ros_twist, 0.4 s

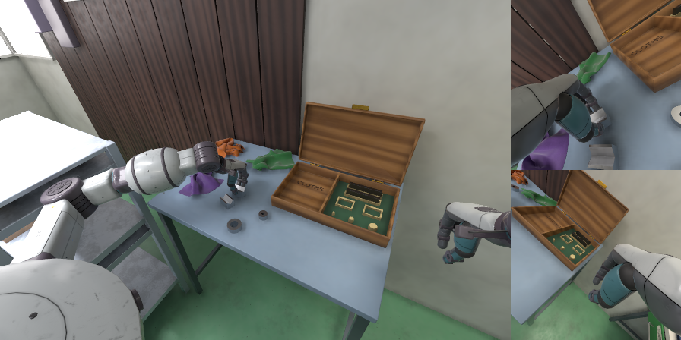R 710 -380 1054, 0 1 -100, 97 25 0, 5, tips 21 40 154, 24 77 155, 9 54 93. L 809 280 894, 0 0 -100, -100 -4 0, 29, tips 21 -34 153, 29 -83 155, 5 -83 154. Base. Camera 239 -205 1554, 65 45 -61, 52 -85 -8

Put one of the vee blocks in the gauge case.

right_twist: {linear: {x: 0.000, y: 0.000, z: 0.000}, angular: {x: 0.00, y: 0.00, z: 0.00}}
right_gripper: {position: 0.005}
right_thumb: {thumb_x: 0.000, thumb_y: 0.000, thumb_z: 0.000}
right_index: {index_x: 0.000, index_y: 0.000, index_z: 0.000}
right_middle: {middle_x: 0.000, middle_y: 0.000, middle_z: 0.000}
left_twist: {linear: {x: 0.011, y: -0.039, z: 0.135}, angular: {x: 0.00, y: 0.00, z: 0.00}}
left_gripper: {position: 0.014}
left_thumb: {thumb_x: 0.000, thumb_y: 0.000, thumb_z: 0.000}
left_index: {index_x: 0.000, index_y: 0.000, index_z: 0.000}
left_middle: {middle_x: 0.000, middle_y: 0.000, middle_z: 0.000}
cmd_vel: {linear: {x: 0.000, y: 0.000}, angular: {z: 0.000}}
